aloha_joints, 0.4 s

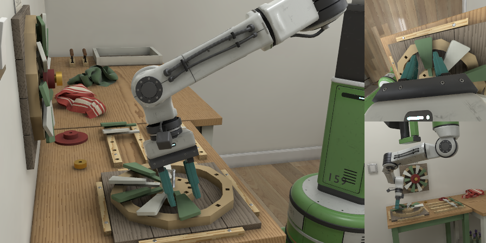R joints -22 86 119 67 -85 -77 79, 860 -35 62, -4 34 -94, 78 -57 -24, 40. Torso joints 485. Base. Camera 1448 435 483, -73 -60 -33, -64 77 2
[-0.383, 1.494, 2.082, 1.171, -1.489, -1.349, 1.381, 0.43, 0.485, 0.000, 0.000, 0.000]

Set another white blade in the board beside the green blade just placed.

[-0.345, 1.585, 2.048, 1.397, -1.500, -1.346, 1.402, 0.47, 0.483, 0.000, 0.000, 0.000]
